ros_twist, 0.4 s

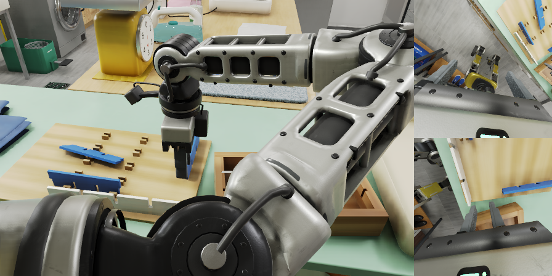R 383 -219 103, 1 0 -100, 98 -21 1, 28. L 260 169 356, 0 0 -100, 29 -96 0, 110. Camera -95 -202 505, 81 -10 -58, -12 -99 1

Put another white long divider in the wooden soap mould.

right_twist: {linear: {x: -0.014, y: 0.217, z: -0.017}, angular: {x: 0.00, y: 0.00, z: -0.11}}
right_gripper: {position: 0.028}
left_twist: {linear: {x: 0.000, y: 0.000, z: 0.000}, angular: {x: 0.00, y: 0.00, z: 0.00}}
left_gripper: {position: 0.110}
